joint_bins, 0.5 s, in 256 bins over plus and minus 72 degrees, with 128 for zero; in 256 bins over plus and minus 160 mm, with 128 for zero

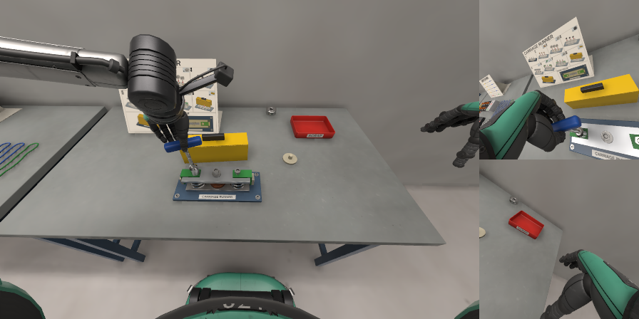R joints -5 62 41 116 64 -88 13, 428 -479 1020, 0 0 -100, 99 -14 0, 96, tips 15 -12 123, 21 106 124, 4 106 125, -13 107 122, -28 104 102. L joints 131 47 -113 131 74 -91 114, 431 148 1014, 1 -2 -100, -84 -54 0, 15, tips 7 -27 124, 21 -56 123, 4 -59 125, -12 -62 123, -27 -64 110. Torso joints 241. Base. Camera 139 2 1289, 65 2 -76, 2 -100 0

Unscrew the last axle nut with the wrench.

128 128 128 128 128 128 128 255 128 128 128 128 128 128 128 128 128 128 128 128 128 128 128 126 120 130 122 135 118 145 0 129 130 129 128 133 126 128 129 128 128 128 128 127 128 128 128 128 128 128
